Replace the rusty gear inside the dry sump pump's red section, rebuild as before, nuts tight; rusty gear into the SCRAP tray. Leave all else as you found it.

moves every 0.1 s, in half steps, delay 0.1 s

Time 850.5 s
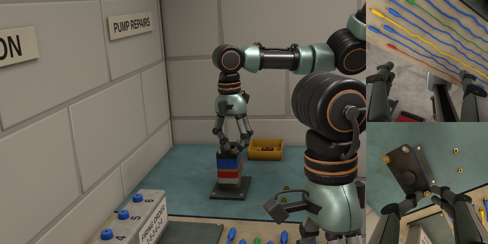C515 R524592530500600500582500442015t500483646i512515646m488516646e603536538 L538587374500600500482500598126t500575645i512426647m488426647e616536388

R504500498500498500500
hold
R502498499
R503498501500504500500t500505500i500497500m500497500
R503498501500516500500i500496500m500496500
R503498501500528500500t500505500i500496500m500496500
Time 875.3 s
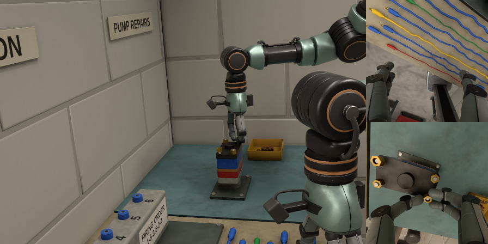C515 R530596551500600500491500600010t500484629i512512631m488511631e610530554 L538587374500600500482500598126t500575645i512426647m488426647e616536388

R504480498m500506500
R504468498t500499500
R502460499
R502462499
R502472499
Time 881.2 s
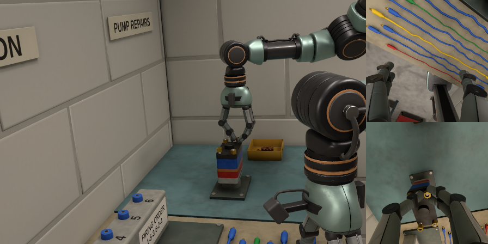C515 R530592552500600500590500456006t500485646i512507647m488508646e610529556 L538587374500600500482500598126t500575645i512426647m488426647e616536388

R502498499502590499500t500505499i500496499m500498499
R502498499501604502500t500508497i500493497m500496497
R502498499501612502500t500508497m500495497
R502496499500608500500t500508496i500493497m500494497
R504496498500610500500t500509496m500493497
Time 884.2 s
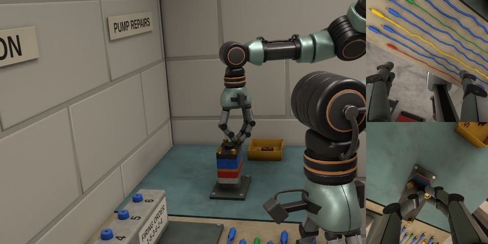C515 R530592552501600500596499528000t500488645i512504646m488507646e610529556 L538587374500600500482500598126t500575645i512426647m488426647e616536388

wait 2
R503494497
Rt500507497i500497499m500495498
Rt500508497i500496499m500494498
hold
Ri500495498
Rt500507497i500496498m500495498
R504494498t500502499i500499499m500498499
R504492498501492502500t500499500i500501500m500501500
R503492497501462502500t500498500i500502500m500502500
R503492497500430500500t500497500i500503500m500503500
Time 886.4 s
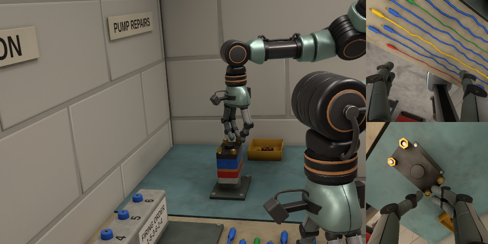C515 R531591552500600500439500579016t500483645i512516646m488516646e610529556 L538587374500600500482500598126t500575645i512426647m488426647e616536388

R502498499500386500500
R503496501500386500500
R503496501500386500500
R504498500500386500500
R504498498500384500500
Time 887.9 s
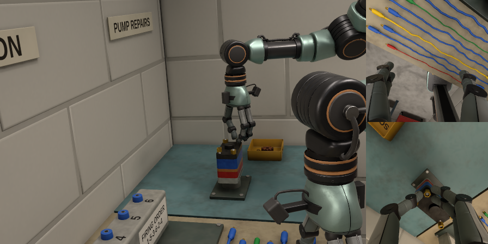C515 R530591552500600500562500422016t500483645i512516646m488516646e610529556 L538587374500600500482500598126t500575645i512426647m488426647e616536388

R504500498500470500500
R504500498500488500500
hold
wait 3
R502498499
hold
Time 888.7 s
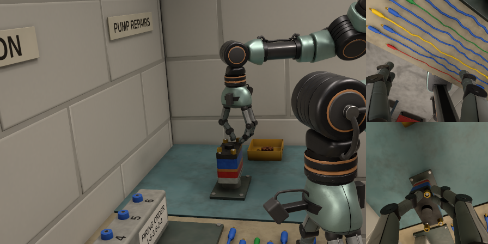C515 R530592552500600500582500443016t500483645i512516646m488516646e610529556 L538587374500600500482500598126t500575645i512426647m488426647e616536388

R502498499
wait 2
R502498499500496500500t500504500i500496500m500495500
R502498499500492500500
Rt500504500m500495500
R504498498500500500500t500504500i500496500m500495500
Rt500499500m500495500
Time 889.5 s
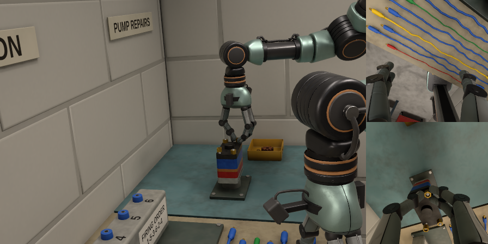C515 R530592552500600500584500445008t500487645i512512646m488511647e610529556 L538587374500600500482500598126t500575645i512426647m488426647e616536388

R504496498500510500500i500496500m500495500
R504496498500538500500i500496500m500495500
R502498499500570500500t500501500i500501500m500499500
R502498499501596502500t500506498i500498499m500497498
R502498499503608501500t500511496i500494497m500493496
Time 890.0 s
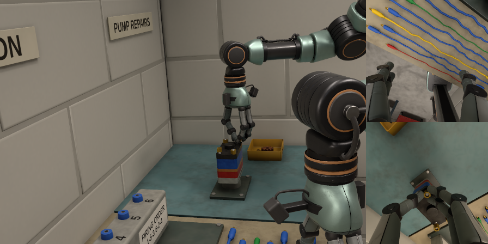C515 R530592552500600500558500418005t500486645i512509646m488507647e610529556 L538587374500600500482500598126t500575645i512426647m488426647e616536388

R504498498500614500500t500513494i500491496m500491495
R504496498500616500500
R504496498500618500500t500512495
R503496497500616500500m500492496
R503496497500616500500
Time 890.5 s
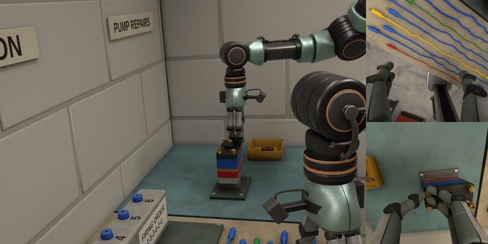C515 R530592552500600500456500410001t500488645i512507645m488505646e610529556 L538587374500600500482500598126t500575645i512426647m488426647e616536388

R503496497501616502500
R503496497501618502500
R501496497500616500500
R501496497500616500500
R500496496501616502500
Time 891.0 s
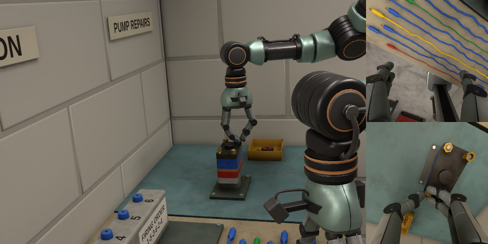C515 R531592552501600500400501496001t500488645i512507645m488505646e610529556 L538587374500600500482500598126t500575645i512426647m488426647e616536388

R501496497501616502500
R501496497500614500500
R499496498500618500500
R499496498500618500500
R499496498501616502500
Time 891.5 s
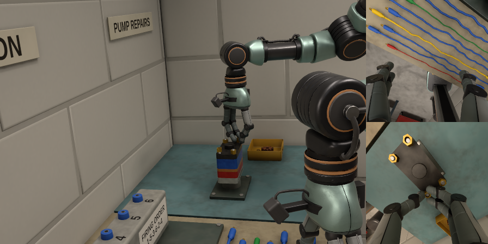C515 R531592552501600500449500586000t500488645i512507645m488505646e610529556 L538587374500600500482500598126t500575645i512426647m488426647e616536388

R500496500501616502500
R500496500500614500500
R500496500500616500500
R500496500502618499500
R501496502502616499500
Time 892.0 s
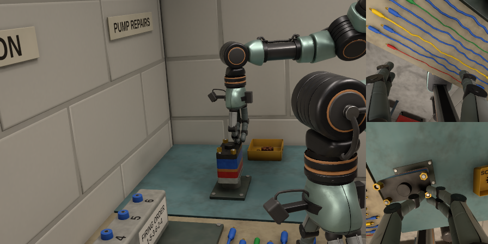C515 R530593551500600500552500585000t500489645i512507645m488506646e610529556 L538587374500600500482500598126t500575645i512426647m488426647e616536388

R503496501501604502500
R503496501501588502500
R503496501500552500500
Rt500507497i500497499m500494498
Rt500508497
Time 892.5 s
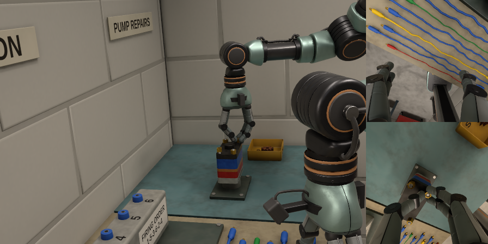C515 R530593552500600500596500528000t500489645i512507645m488506646e610529556 L538587374500600500482500598126t500575645i512426647m488426647e616536388

Rt500507497
Rt500506498i500497499m500495498
R504496498t500502499i500499499m500498499
R504494498500492500500t500499500i500501500m500501500
R504492498500462500500t500498500i500502500m500502500
R504492498500430500500t500497500i500503500m500504500
R504494498500408500500t500496500i500504500m500504500
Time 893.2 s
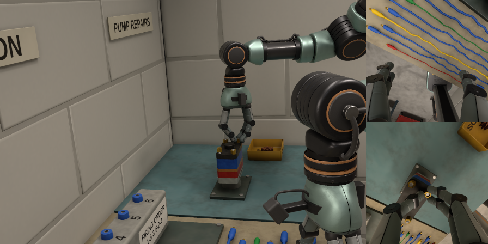C515 R530592552500600500592500540005t500487645i512509646m488508647e610529556 L538587374500600500482500598126t500575645i512426647m488426647e616536388

R502496499500394500500m500504500
R502498499500386500500t500499500i500503500m500503500
R504500498500384500500i500503500m500504500
R504498498500386500500m500504500
R504496498498388501500i500502501
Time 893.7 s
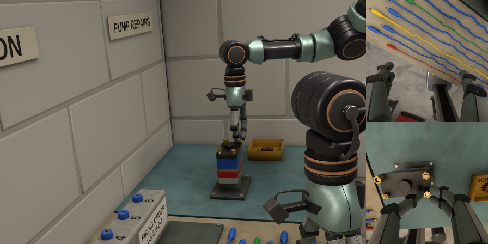C515 R530592552500600500518500598013t500483645i512514646m488513646e610529556 L538587374500600500482500598126t500575645i512426647m488426647e616536388

R504496498498386501500
R502498499500386500500
R502498499500386500500
R502498499500386500500
R503498501500388500500
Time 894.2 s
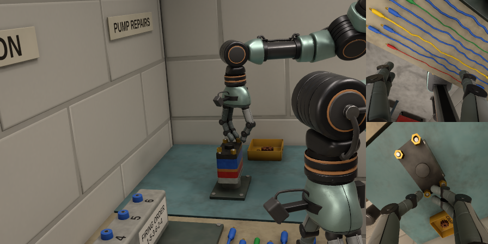C515 R530592552500600500423500564015t500483645i512516647m488516646e610529556 L538587374500600500482500598126t500575645i512426647m488426647e616536388

R504498500500386500500
R504496498500384500500
R502496499500386500500
R502498499500386500500
R502498499500388500500
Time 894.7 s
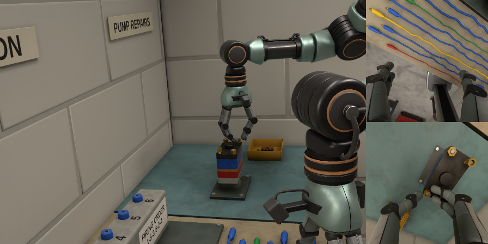C515 R530592552500600500407500464015t500483645i512516647m488516646e610529556 L538587374500600500482500598126t500575645i512426647m488426647e616536388

R502498499500388500500
R502496499500386500500
R502496499500384500500
R502498499500386500500
R502498499500388500500
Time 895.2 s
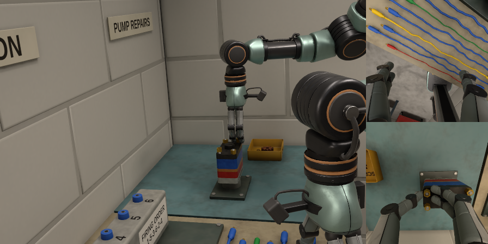C515 R530592552500600500487500401015t500483645i512516647m488516646e610529556 L538587374500600500482500598126t500575645i512426647m488426647e616536388

R502498499500388500500
R502496499500398500500
R502498499500414500500
R501500497500442500500
R501502497500470500500
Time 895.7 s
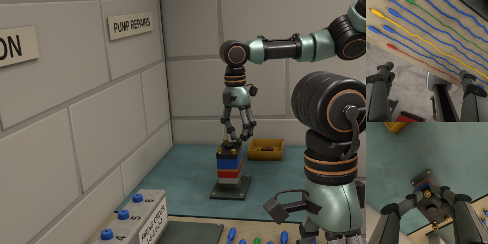C515 R530592552500600500573500432015t500483645i512516647m488516646e610529556 L538587374500600500482500598126t500575645i512426647m488426647e616536388

R502502499500488500500
R504500498
R504498498
hold
Rt500504500i500495500m500496500
R502498499500506500500t500505500m500495500
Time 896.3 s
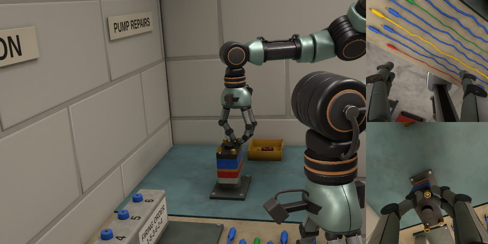C515 R530592552500600500582500443015t500483645i512516647m488516646e610529556 L538587374500600500482500598126t500575645i512426647m488426647e616536388

R502498499500510500500t500505500i500494500m500495500
R504496498500508500500t500502500i500494500m500495500
R504496498500506500500t500499500i500494500m500495500
R504498498500504500500i500500499m500495500
R504498498500508500500i500501499m500495500
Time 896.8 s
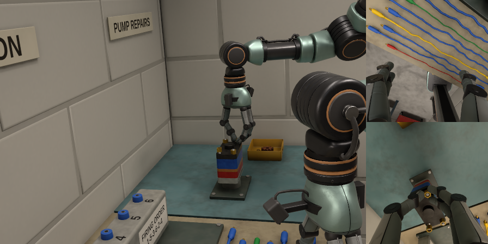C515 R530592552500600500578500438005t500487646i512509647m488509647e610529556 L538587374500600500482500598126t500575645i512426647m488426647e616536388

R502498499500538500500t500507498i500495498m500498499
R502498499500570500500t500511496i500491497m500495497
R502498499501594502500i500491497
R504498498501608502500m500494497
R504496498500614500500
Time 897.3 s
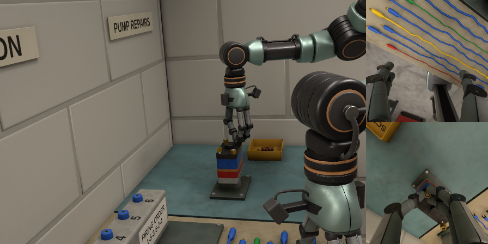C515 R530593552500600500543500410002t500488645i512507646m488506646e610529556 L538587374500600500482500598126t500575645i512426647m488426647e616536388

R504496498500612500500t500510495i500492497
R503496497500616500500t500510496i500493498
R503496497500614500500t500511495i500492497m500494497
R503496497500616500500t500510496i500493497
R503496497500614500500t500511495i500492496
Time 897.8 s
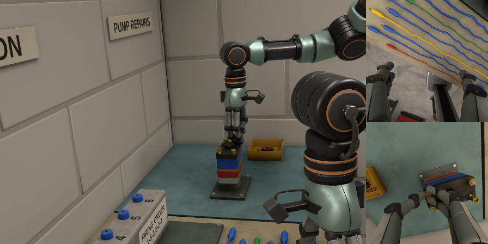C515 R530593552500600500441500419001t500488645i512506646m488506646e610529556 L538587374500600500482500598126t500575645i512426647m488426647e616536388

R501496497500614500500t500512495i500491496m500493497
R501496497501614502500
R501496497503616501500t500513494
R501496497500614500500
R501496497500614500500
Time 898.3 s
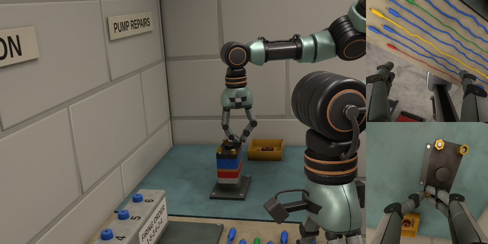C515 R531593552500600500401500512000t500488645i512506646m488506646e610529556 L538587374500600500482500598126t500575645i512426647m488426647e616536388

R501496497500614500500
R499496498501612502500
R499496498501614502500
R499496498500614500500
R500496500500616500500
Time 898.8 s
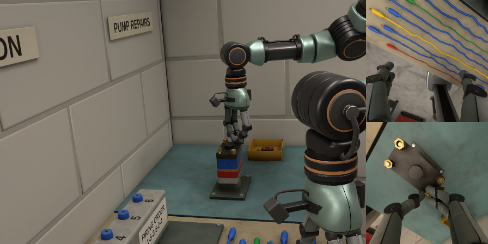C515 R530593552500600500462500592000t500488645i512505646m488506646e610529556 L538587374500600500482500598126t500575645i512426647m488426647e616536388

R500496500500614500500
R502496499502612499500
R502496499502614499500
R502498499501614502500
R503496501501602502500
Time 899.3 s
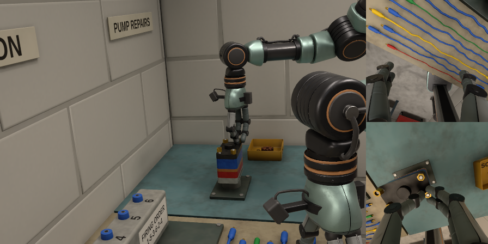C515 R530593552501600500562500578000t500489645i512506646m488506646e610529555 L538587374500600500482500598126t500575645i512426647m488426647e616536388

R503496501500588500500
R502498499500552500500t500510496i500492496m500494497
R504496498500518500500t500508497i500493497m500495498
hold
R504498498500500500500
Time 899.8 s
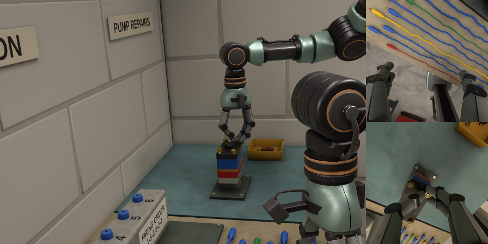C515 R530593552500600500596500528001t500489645i512506646m488507646e610529556 L538587374500600500482500598126t500575645i512426647m488426647e616536388

Rt500506498i500495498m500496499
R504494498t500502499i500498499m500499499
R502494499500492500500t500499500i500501500m500501500
R502492499500462500500t500498500i500502500m500502500
R504490498500430500500t500497500i500503500m500503500
R504492498500404500500t500496500i500504500m500504500
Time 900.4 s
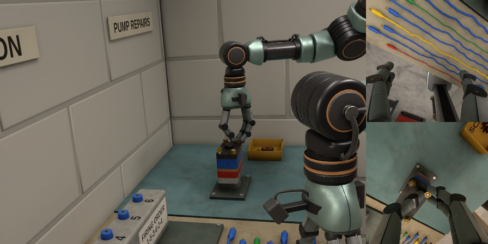C515 R530592552500600500589500546005t500486646i512508647m488509647e610529556 L538587374500600500482500598126t500575645i512426647m488426647e616536388

R504496498500394500500t500496500i500508500m500508500
R502498499500388500500t500498500m500506500
R502498499500386500500i500504500
R504498498500386500500
R504498498500386500500
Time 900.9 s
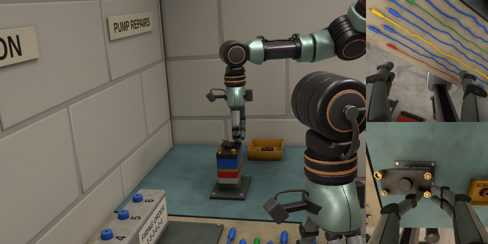C515 R530592552500600500509500600016t500482646i512516647m488516646e610529556 L538587374500600500482500598126t500575645i512426647m488426647e616536388

R504498498500386500500
R502496499498386501500
R502496499498384501500
R503498501500388500500
R504498500500386500500
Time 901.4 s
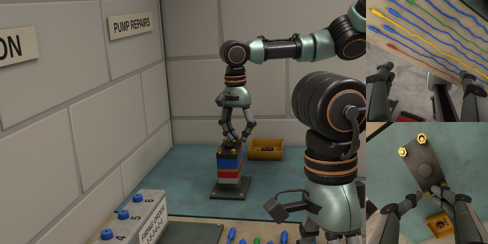C515 R530592552500600500417500556017t500482646i512516647m488516646e610529556 L538587374500600500482500598126t500575645i512426647m488426647e616536388

R504498498500388500500
R502496499500386500500
R502496499500386500500
R502498499500386500500
R502498499500384500500
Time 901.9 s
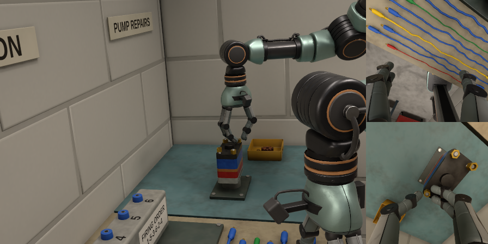C515 R530592552500600500411500455017t500482646i512516647m488516646e610529556 L538587374500600500482500598126t500575645i512426647m488426647e616536388

R502498499500386500500
R502496499500384500500
R502496499500384500500
R502496499500386500500
R502498499500386500500
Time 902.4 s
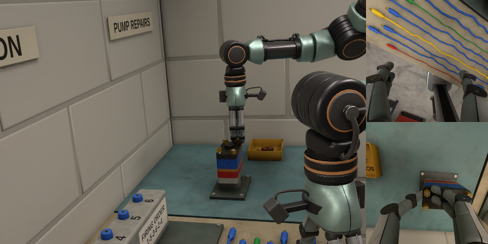C515 R530592552500600500496500400017t500482646i512516647m488516646e610529556 L538587374500600500482500598126t500575645i512426647m488426647e616536388

R502498499500388500500
R501498497498400501500
R501498497500412500500
R502502499500442500500
R504504498500470500500
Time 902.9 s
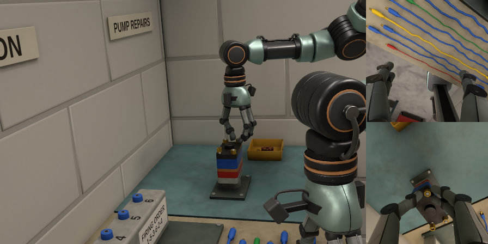C515 R530592552500600500576500435017t500482646i512516647m488516646e610529556 L538587374500600500482500598126t500575645i512426647m488426647e616536388

R504502498
hold
hold
R502498499500496500500t500506500i500494500m500495500
R502498499500494500500
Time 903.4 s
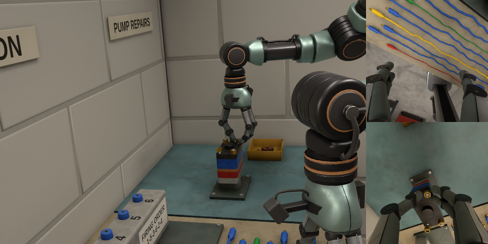C515 R530593552500600500582500442016t500483646i512516647m488516646e610529556 L538587374500600500482500598126t500575645i512426647m488426647e616536388

Rt500506500i500494500m500495500
Ri500494500m500495500
R504498498500502500500t500501499i500494499m500495500
R504498498500510500500t500500499i500499499m500495500
R504498498500538500500t500502499i500498499m500497500
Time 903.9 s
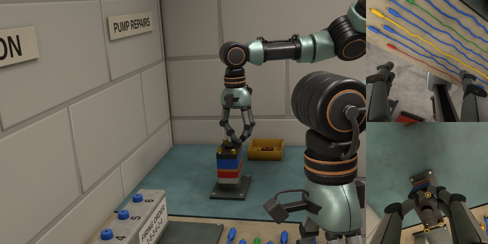C515 R530593552500600500582500443005t500487646i512508647m488508647e610529556 L538587374500600500482500598126t500575645i512426647m488426647e616536388

R504498498500570500500t500508497i500495498m500498498
R504498498500596500500t500512495i500492497m500495497
R504498498500610500500
R504498498500614500500t500512495i500492497m500495498
R503496497501616502500t500513495i500491496m500494497
